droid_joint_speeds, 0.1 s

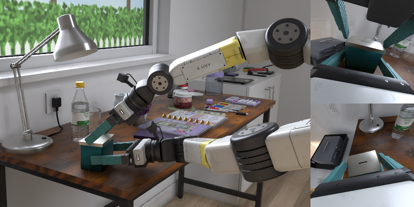R joints 3 78 28 44 127 -21 16, 970 -4 100, 69 21 -70, 29 -96 0, 110. L joints 5 113 83 43 164 60 -78, 955 -9 39, 94 29 -17, 29 -96 0, 110. Camera 242 908 453, 49 -84 -21, -86 -51 3

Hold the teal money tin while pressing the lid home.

[0.01, -0.44, -0.30, 0.67, -0.11, 0.25, 0.47, 0.00, 0.27, 0.01, -0.05, 0.74, 0.01, 0.46, -0.17, 0.00]
